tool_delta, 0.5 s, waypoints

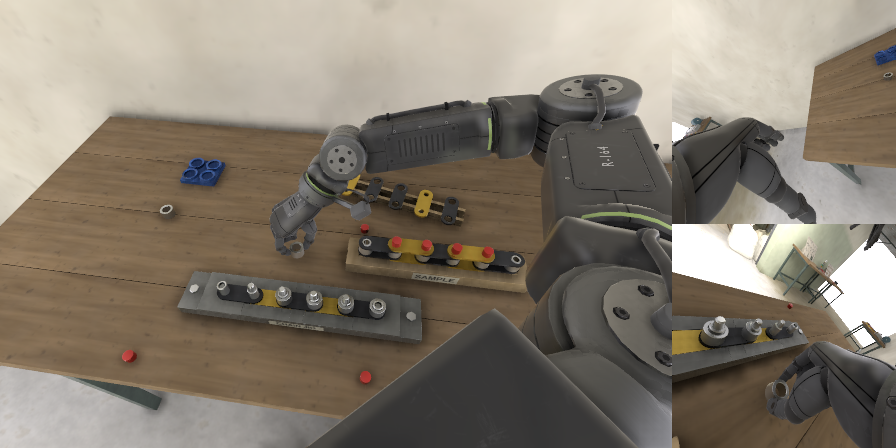R -71 479 327, 0 100 0, -92 0 -39, 12, tips 13 21 104, 13 55 105, 6 37 58, -8 34 52, -18 33 47. L -566 220 61, 0 100 0, 54 0 -84, 81, tips 13 10 103, 18 -89 104, 3 -90 105, -11 -90 102, -24 -88 86. Base. Head -33 51. Camera 522, 0 78 62, 100 0 0

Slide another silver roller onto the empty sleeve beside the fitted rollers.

R531554445500500500488t500508498i501493498m500500497r500501498l501500498 L500500500 B500500500
